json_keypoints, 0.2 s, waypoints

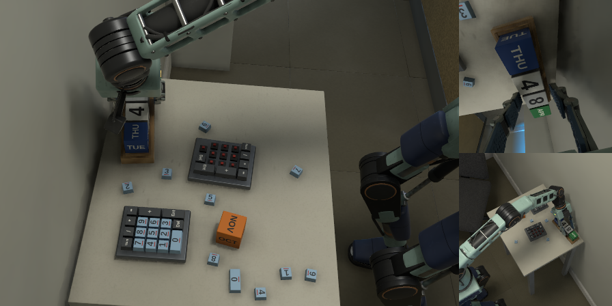R 702 -18 56, 5 -49 -87, 100 10 0, 59. Camera 564 632 800, -4 -58 -81, -100 -3 6
{"arm": {"points": [695.7, 40.3, 160.3, 662.3, -22.1, 55.6, 741.1, -14.2, 55.7]}}

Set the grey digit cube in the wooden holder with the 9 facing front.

{"arm": {"points": [695.7, 40.5, 161.5, 659.4, -22.4, 56.9, 744.0, -13.8, 57.0]}}
